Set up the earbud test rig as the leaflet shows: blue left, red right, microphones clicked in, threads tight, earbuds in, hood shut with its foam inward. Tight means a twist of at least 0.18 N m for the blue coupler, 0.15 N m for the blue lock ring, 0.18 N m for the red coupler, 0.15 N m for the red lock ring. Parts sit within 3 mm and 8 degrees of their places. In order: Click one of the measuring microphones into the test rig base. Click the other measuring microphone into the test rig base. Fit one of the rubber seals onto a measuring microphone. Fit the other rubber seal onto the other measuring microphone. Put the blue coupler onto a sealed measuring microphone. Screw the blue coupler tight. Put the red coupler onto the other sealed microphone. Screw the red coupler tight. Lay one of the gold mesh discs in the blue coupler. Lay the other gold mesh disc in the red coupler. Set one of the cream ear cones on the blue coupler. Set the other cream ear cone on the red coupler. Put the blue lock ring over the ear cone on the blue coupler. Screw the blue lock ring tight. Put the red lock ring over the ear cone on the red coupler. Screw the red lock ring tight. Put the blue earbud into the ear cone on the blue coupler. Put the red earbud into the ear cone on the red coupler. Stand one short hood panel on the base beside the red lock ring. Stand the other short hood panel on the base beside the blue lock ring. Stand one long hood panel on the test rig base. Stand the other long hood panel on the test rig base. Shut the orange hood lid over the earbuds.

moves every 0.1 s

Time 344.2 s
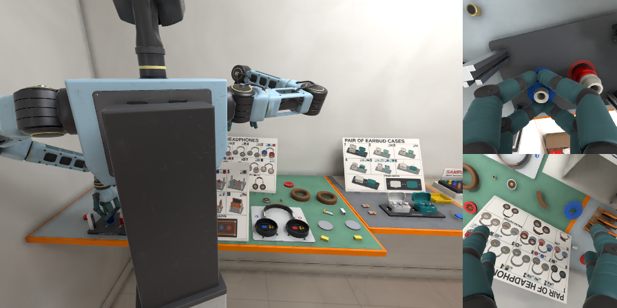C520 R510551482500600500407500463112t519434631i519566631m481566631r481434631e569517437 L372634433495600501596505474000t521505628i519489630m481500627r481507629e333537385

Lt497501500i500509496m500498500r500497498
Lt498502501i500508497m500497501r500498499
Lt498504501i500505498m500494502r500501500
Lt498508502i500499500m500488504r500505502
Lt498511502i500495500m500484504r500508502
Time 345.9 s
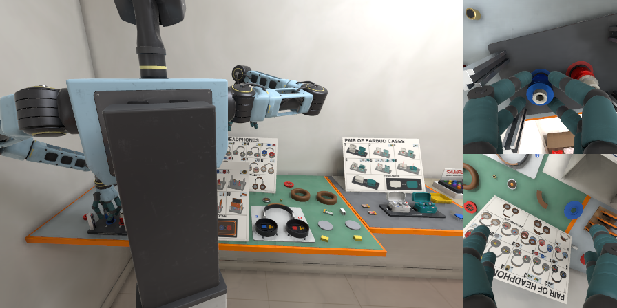C520 R510551482500600500407500463112t519434631i519566631m481566631r481434631e569517437 L373634433495600500596505473017t519517631i519483631m481476632r481517631e333537385

hold
hold
Lt500495500i500504501m500505500r500494500
Lm500505500
Lt500495500i500504500m500505500r500494500
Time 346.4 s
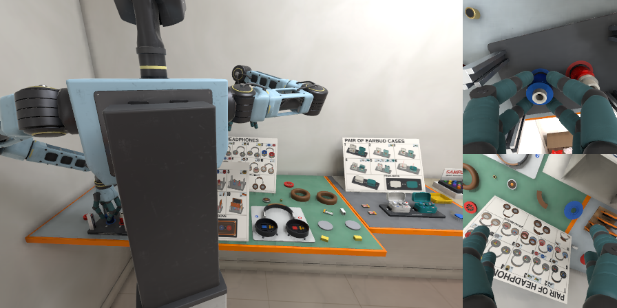C520 R510551482500600500407500463112t519434631i519566631m481566631r481434631e569517437 L373634433495600500596505473012t519514631i519486631m481485631r481514632e333537385

Lt500499499i500501499m500501499r500498499
Lt500495498i500509496m500508497r500490496
Lt500491496i500516493m500515493r500483492
L500500499500502500500t500487494i500522490m500521490r500478489
L500499499499513500500t500487493i500521489m500521489r500478488
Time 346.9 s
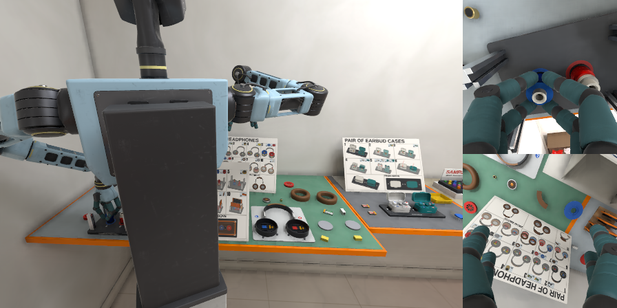C520 R510551482500600500407500463112t519434631i519566631m481566631r481434631e569517437 L373634433495600500596505472002t519509629i519491630m481490630r481509630e333537385

L500499499499525500500t500486493i500521488m500522488r500478487
L500498499498534500500t499486493i500522487m500522487r500477487
L501498499499537500500t499485492i500524485m500523486r500476485
L501498499499528500500t499487493r500475485
Lt498489494i500524486m500519489r500477486
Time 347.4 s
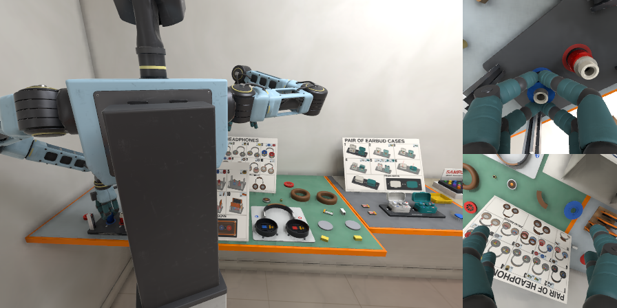C520 R510551482500600500407500463112t519434631i519566631m481566631r481434631e569517437 L372635433495600501577504436000t521505628i519491629m481497627r481504628e333536386

Lt498491495i500522487m500514491r500482489
Lt497493496i500520489m500512493r500485491
L503498498500501500500t497494497i500518490m500510494r500486492
Li500517491r500487492
Lm500510495r500487493
Lt497494497
Lt499495498i500515493m500509496r500489494
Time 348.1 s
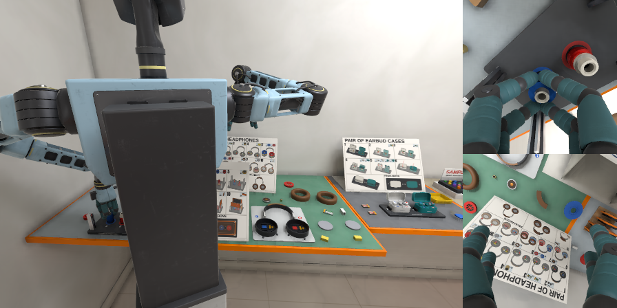C520 R510551482500600500407500463112t519434631i519566631m481566631r481434631e569517437 L372634433495600500575504433000t521506628i519491630m481494628r481505629e333536386

Lt499501500i500506497m500501499r500498498
Lt499508503i500496501m500492503r500508502
Lt498511503i500493501m500489503r500511502
Lt498512503i500493501m500490503r500512503
Lt498509502i500494501m500492502r500512502
Lt498503500i500497500m500496501r500507501
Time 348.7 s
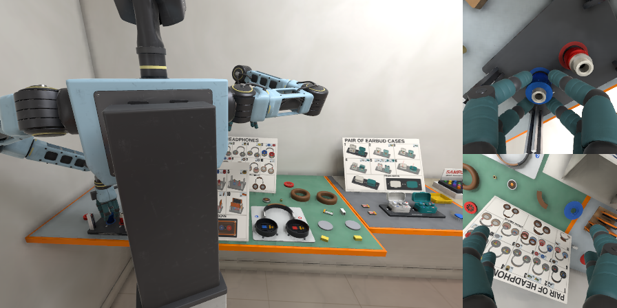C520 R511551482500600500407500463112t519434631i519566631m481566631r481434631e569517437 L373634433495600500574504433019t520518631i519483631m481484631r481517631e333536386

Lt499499499i500499500m500499500r500501500
Lt499498500i500501500r500498500
hold
Lt500499500
hold
hold
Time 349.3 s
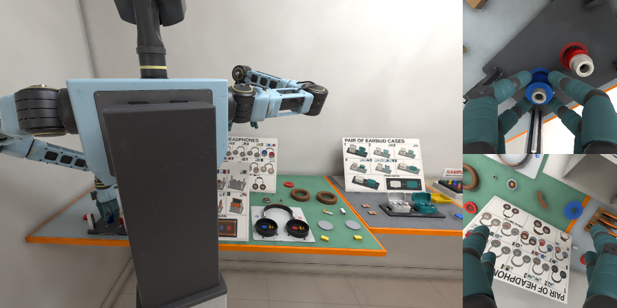C520 R511551482500600500407500463112t519434631i519566631m481566631r481434631e569517437 L373634433495600500575504434018t519517631i519483631m481483631r481517631e333536386

hold
L500495499t500510500i500491500m500490500r500509500
L500490499500499500500
L498489496500492499500i500492500m500492500
L497491493500484498500
L495496488500475497500
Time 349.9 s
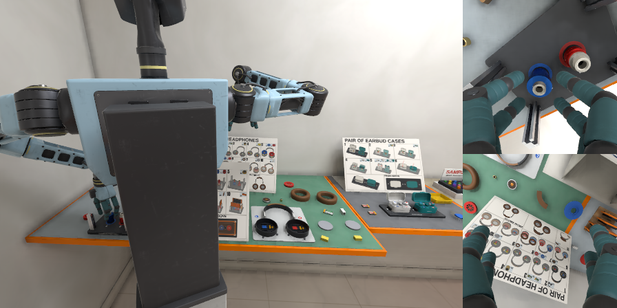C520 R511551482500600500407500463112t519434631i519566631m481566631r481434631e569517437 L372631432496600500581503441036t519527631i519474631m481474631r481526631e332535384

L494500486501470496500e495497483
L495505488501476496500
L497510492
L499509495500494499500
L500506498
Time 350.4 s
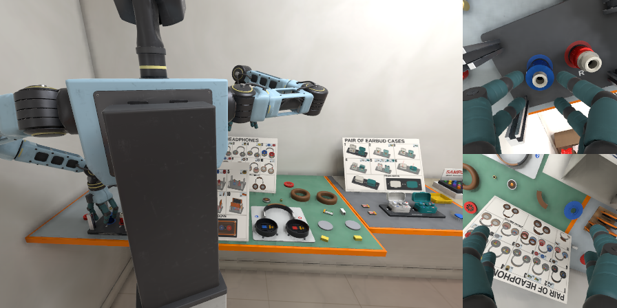C520 R510551482500600500407500463112t519434631i519566631m481566631r481434631e569517437 L371634428500600500593500463037t519527631i519474631m481474631r481526631e331535380

hold
hold
hold
Lt500495500i500505500m500505500r500494500
hold
Lt500495500i500505500
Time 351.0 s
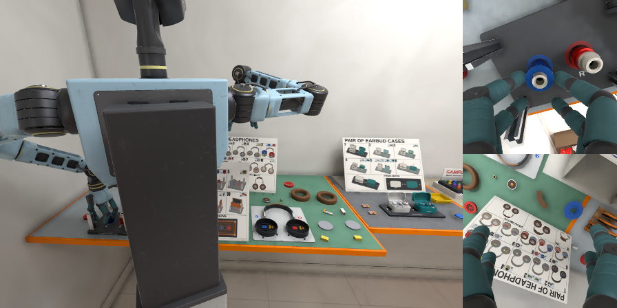C520 R511551482500600500407500463112t519434631i519566631m481566631r481434631e569517437 L371634429500600500593500463029t519523631i519477631m481477631r481522631e331535380

Lt500495500i500505500m500505500r500494500
L500500499500501500500t499500500i500501500m500505500r500495500
L500500499500502500500t500501500r500494500
L499500499500507500500i500500499m500505500r500494500
L498500500500512500500m500504500r500495500
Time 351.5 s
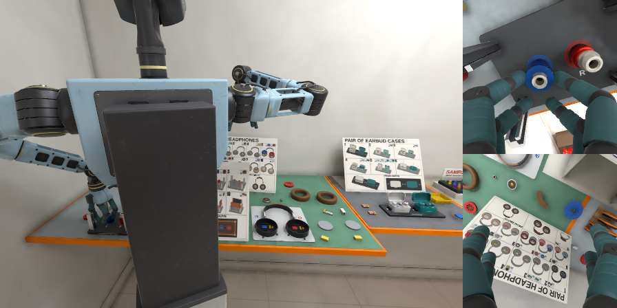C520 R511551482500600500407500463112t519434631i519566631m481566631r481434631e569517437 L371634429500600500591500459030t519523631i519477631m481483631r481514631e331535380

L497499500500517500500m500504500r500494500
L497499501500519500500m500505500r500494500
L497499501500521500500r500494500
L498500501500520500500m500504500r500494500
L498500501500515500500m500505500
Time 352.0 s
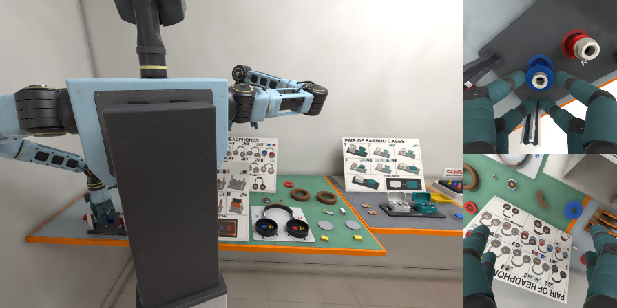C520 R511551482500600500407500463112t519434631i519566631m481566631r481434631e569517437 L370634429500600500578500437030t519523631i519477631m481489631r481506631e331534381

L499500500
Lm500505500
Li500500501m500505500
Lt500489497i500515496m500515493r500484492
Lt500479492i500531487m500528482r500470480
Lt500472486i500540476m500536470r500461468
Lm500535471
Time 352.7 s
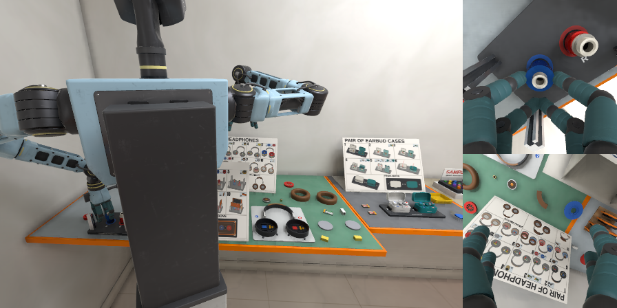C520 R510551482500600500407500463112t519434631i519566631m481566631r481434631e569517437 L369634429500600500575500433025t519520630i519479631m481495630r481504631e331534381

Lt500473487i500540476m500536471
Lt500485495i500524490m500522487r500476486
Lt500499500i500502499m500502499r500498499
Lt500502500i500498500m500498500r500502500
Lt500504500i500496500m500496500r500504500
Lt500509500i500491500m500487500r500513499
Lt500510500i500490500m500482500r500520499
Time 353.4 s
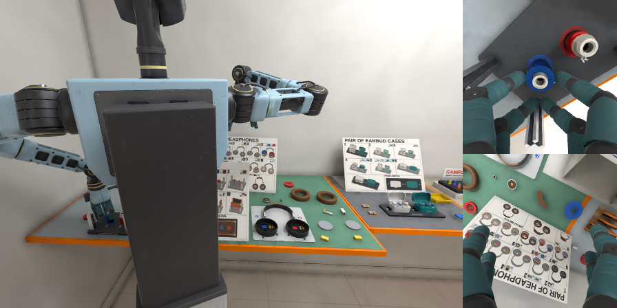C520 R511551482500600500407500463112t519434631i519566631m481566631r481434631e569517437 L369634429500600500575500434034t519525631i519474631m481489631r481509631e331534381

Lt500506500i500496500
Lt500498500r500511500
Lt500495500i500502500
Lm500498500
hold
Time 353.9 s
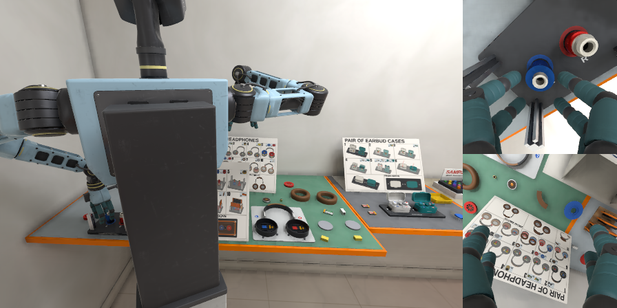C520 R511551482500600500407500463112t519434631i519566631m481566631r481434631e569517437 L369634429500600500575500434039t519527631i519471631m481474631r481526631e331534381

hold
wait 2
L501500498500493500500
L502500497500487500500
L503500497500481500500i500501500
L503499497500479500500i500502500
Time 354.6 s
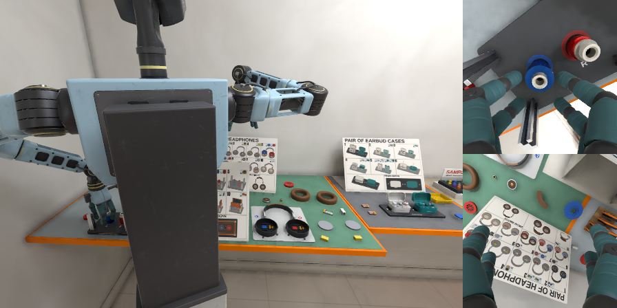C520 R511551482500600500407500463112t519434631i519566631m481566631r481434631e569517437 L370634429500600500583500444038t519527631i519472631m481474631r481526631e331534381

L503499497500478500500
L503499497500479500500
L502500498500484500500
hold
hold
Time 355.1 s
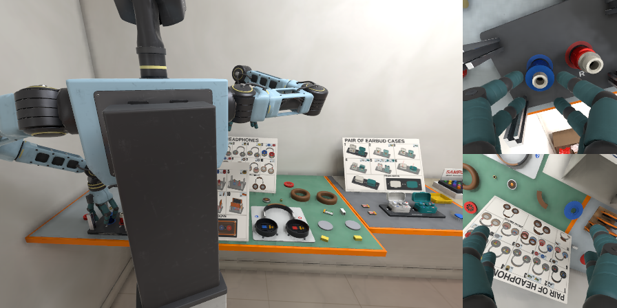C520 R511551482500600500407500463112t519434631i519566631m481566631r481434631e569517437 L371634428500600500593500465037t519527631i519473631m481474631r481526631e331535380

hold
hold
Lt500496500i500505500m500505500r500495500
hold
Lm500505500r500495500
Lt500496500i500505500m500505500r500495500
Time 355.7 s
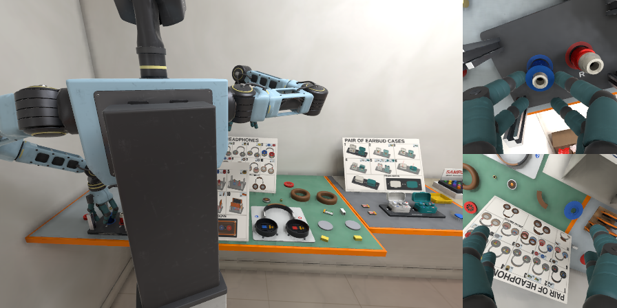C520 R511551482500600500407500463112t519434631i519566631m481566631r481434631e569517437 L371634428500600500594500465030t519523631i519477631m481479631r481521631e331536380

Li500500501m500505500r500495500
Lt500501500i500499500m500505500r500495500
Lm500505500r500495500
Lm500505500r500495500
Lm500505500r500495500
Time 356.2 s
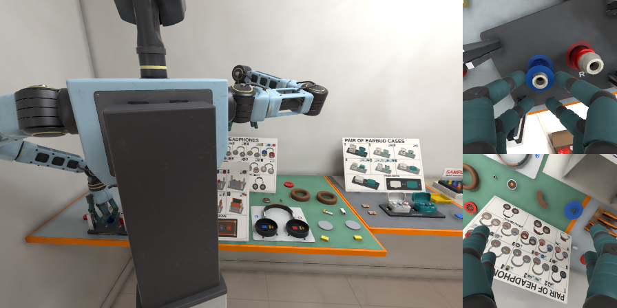C520 R511551482500600500407500463112t519434631i519566631m481566631r481434631e569517437 L371634428500600500594500465031t519524631i519476631m481486631r481514631e331536380

Lm500505500r500495500
Lm500505500r500495500
Lm500505500r500495500
Lt500501500m500505500r500495500
Lm500505500r500495500
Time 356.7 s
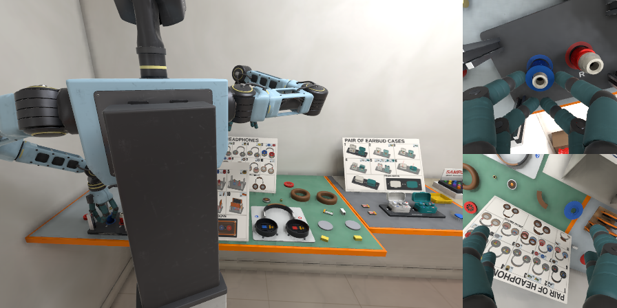C520 R511551482500600500407500463112t519434631i519566631m481566631r481434631e569517437 L371634428500600500594500465031t519524631i519476631m481492631r481508631e331536380

Lt500496499i500508498m500506497r500493497
Lt500484495i500524491m500521488r500479488
Lt500496501i500500501m500503500r500497500
Lt500495499i500510497m500510495r500489495
Lt500485494i500526489m500525485r500475485
Lt500475488i500540477m500536472r500463471
Lt500475488i500540476m500536471r500463470
Li500540476m500537471r500463470
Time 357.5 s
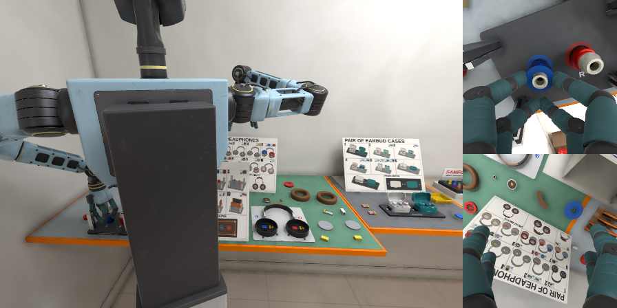C520 R511551482500600500407500463112t519434631i519566631m481566631r481434631e569517437 L371634428500600500594500465024t518520630i519480631m481495630r481505631e331536380

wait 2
L499499499501507500500
L498499500501512500500
L498499500500512500500
L499499500500508500500
hold
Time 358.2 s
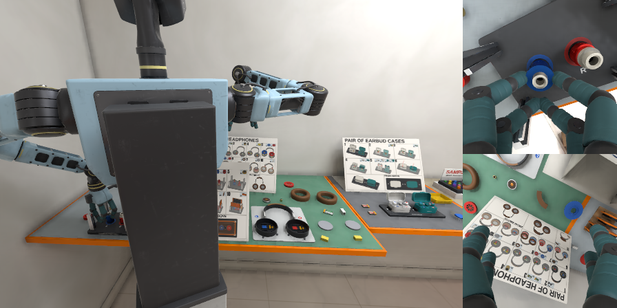C520 R510551482500600500407500463112t519434631i519566631m481566631r481434631e569517437 L370634429500600500589500455024t519520630i519480631m481495630r481505631e331535380

L500499499
hold
hold
hold
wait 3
L500499500500508500500
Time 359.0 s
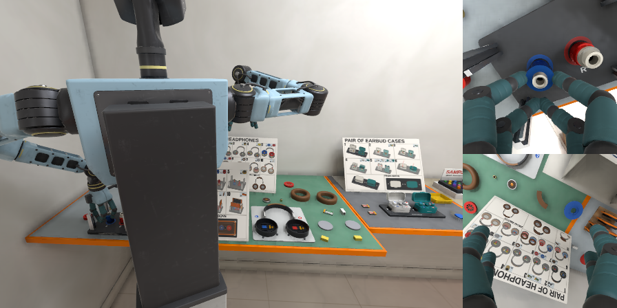C520 R510551482500600500407500463112t519434631i519566631m481566631r481434631e569517437 L370634429500600500589500454024t519520630i519480631m481495630r481505631e331535380

L499499500500513500500e500496504
L499499500500513500500
L499499500
hold
hold
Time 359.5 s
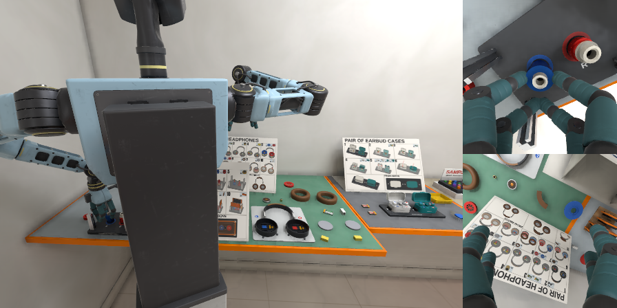C520 R511551482500600500407500463112t519434631i519566631m481566631r481434631e569517437 L370634429500600500583500444024t519520630i519480631m481495630r481505631e331534381

hold
hold
L499499500500508499500
L499499500500514499500
L499499500500514500500
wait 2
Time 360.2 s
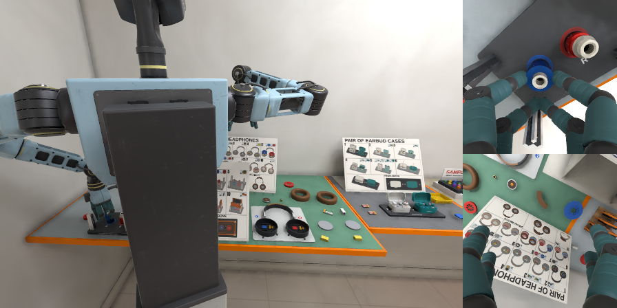C520 R510551482500600500407500463112t519434631i519566631m481566631r481434631e569517437 L370634429500600500576500435024t520520630i519480631m481495630r481505631e331534381

L500499499i501540476
hold
hold
Li501540476
Lt499487496i501523491m500521488r500479488
Lt500499500i500499500m500499500r500499500
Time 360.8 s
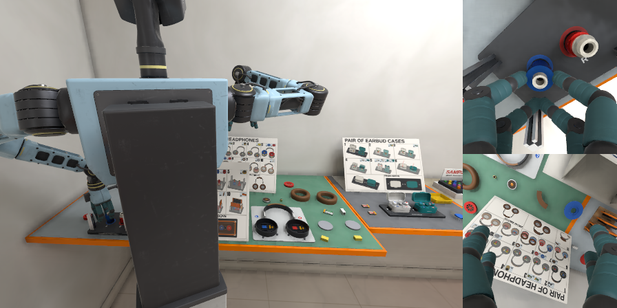C520 R511551482500600500407500463112t519434631i519566631m481566631r481434631e569517437 L369634429500600500575500434025t520520630i519479631m481495631r481505631e331534381

Lt500502500i500498500m500498500r500502500
Lt500504500i500496500m500496500r500504500
Lt500509500i500492500m500487500r500514500
Lt499511501i500491500m500482500r500519500
Lt499505501i500496500m500484500
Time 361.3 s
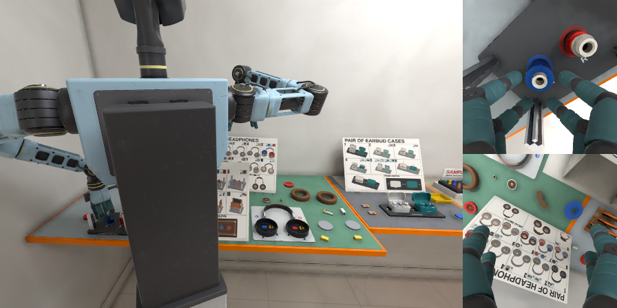C520 R511551482500600500407500463112t519434631i519566631m481566631r481434631e569517437 L370634429500600500575500434044t519531631i519470631m481480631r481519632e331534381

Lt499498501i500502500
Lt500495500
hold
L500494499
L500484499
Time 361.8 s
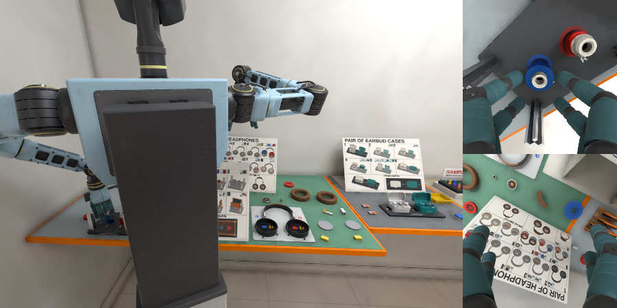C520 R511551482500600500407500463112t519434631i519566631m481566631r481434631e569517437 L370633429500600500575500434037t519527631i519473631m481474631r481526631e331534381

L496471501
L489460504
L485459507500490500500
L484469507500473500500
L485481506500456500500
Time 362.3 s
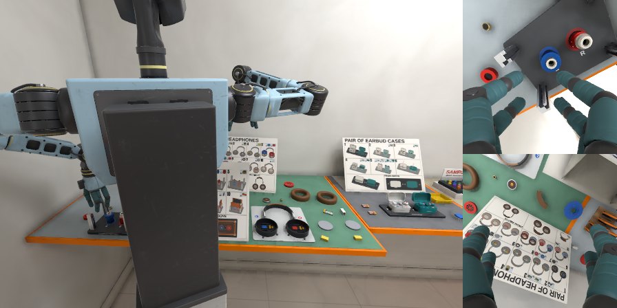C520 R511551482500600500407500463112t519434631i519566631m481566631r481434631e569517437 L365620431500600500584500445037t519527631i519473631m481474631r481526631e329528375

L486490506500447500500
L485494506500443500500e499497497
L484496507500443500500
L482497508500443500500
L481498509500443500500
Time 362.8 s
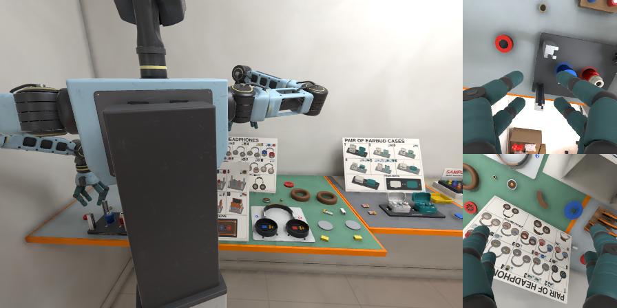C520 R511551482500600500407500463112t519434631i519566631m481566631r481434631e569517437 L359618434500600500598500519037t519527631i519473631m481474631r481526631e328528374

L479499509500443500500
L479499509500443500500
L479500509500443501500
L480501508500443501500
L482502508500443501500e501501505
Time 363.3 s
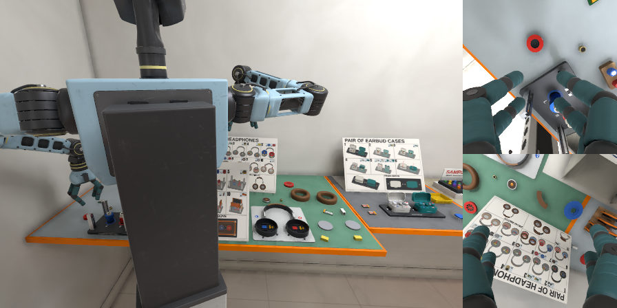C520 R510551482500600500407500463112t519434631i519566631m481566631r481434631e569517437 L351618438500600500556500583037t519527631i519473631m481474631r481526631e328529373

L484503507501443500500e501501505
L486505506500444500500
L485507506500445500500
L485516507500455501500
L484531507500471501500
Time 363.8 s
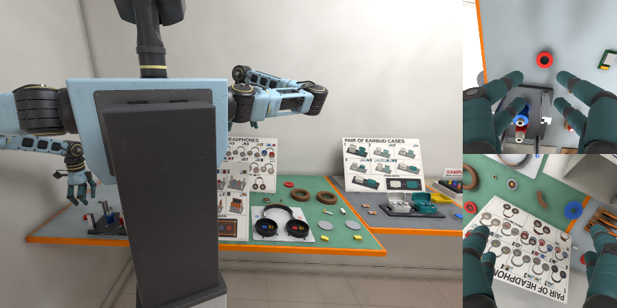C520 R510551482500600500407500463112t519434631i519566631m481566631r481434631e569517437 L345621441500600500488500599037t519527631i519473631m481474631r481526631e329530375

L486540506
L491540503
L496530501
L499518499
hold
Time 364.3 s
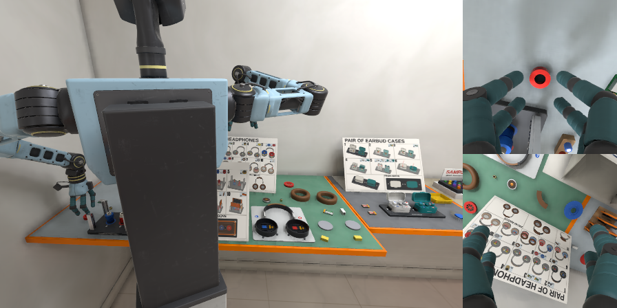C520 R510551482500600500407500463112t519434631i519566631m481566631r481434631e569517437 L342634443500600499480501598037t519527631i519473631m481474631r481526631e331535380

hold
hold
hold
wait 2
L500503500t500495500i500505500m500505500r500495500
L500507500501500500500
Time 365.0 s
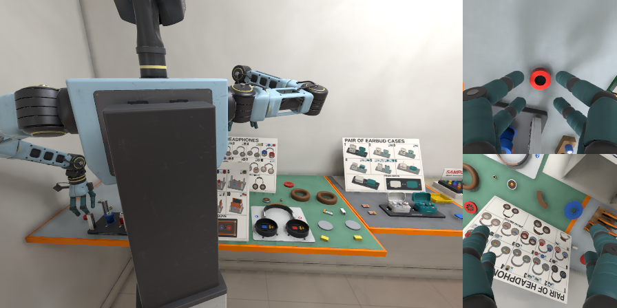C520 R510551482500600500407500463112t519434631i519566631m481566631r481434631e569517437 L342635443500600500481500598033t519524631i519475631m481476631r481524631e331536381

L500510500t500495500i500505500
L500512499t500494498i500510497m500510497r500489497
L500512499t500499500i500501500m500501500r500498500
L500512499r500501500
L500512499
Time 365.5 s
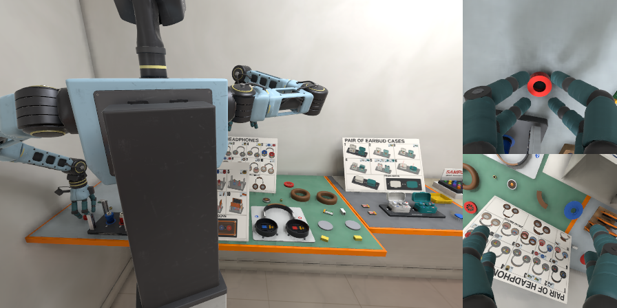C520 R510551482500600500407500463112t519434631i519566631m481566631r481434631e569517437 L342640443500600500481500598024t519520631i519480631m481480631r481519631e332538382

L500511499
L500508499
hold
hold
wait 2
Lt500495500i500505500m500505500r500495500
